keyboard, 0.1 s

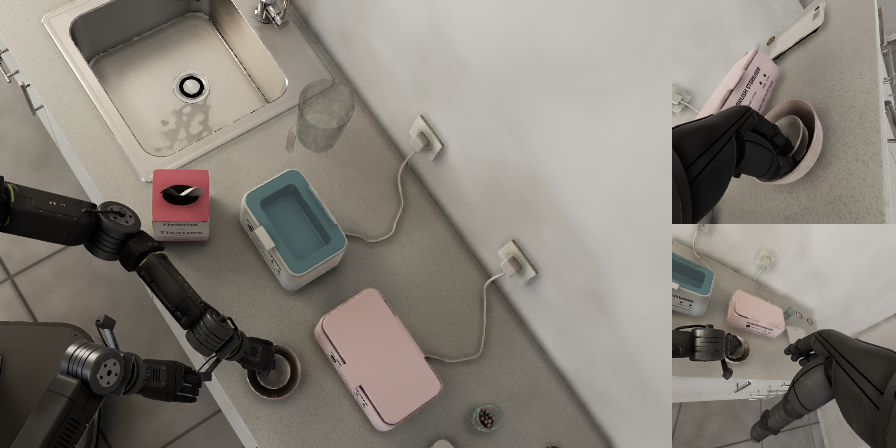R -66 1420 219, 0 100 0, 100 0 1, 81, tips 13 -10 103, 18 89 104, 3 90 105, -11 90 102, -24 88 86. L 110 1757 297, 9 100 -2, -97 9 22, 0, tips 12 -34 104, 18 -44 105, 5 -44 105, -9 -36 47, -18 -35 43. Camera 1793, 15 93 33, 99 -16 0

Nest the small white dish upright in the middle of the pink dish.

L> thumb -2 18 11 index 1 -12 5 middle 1 -13 6
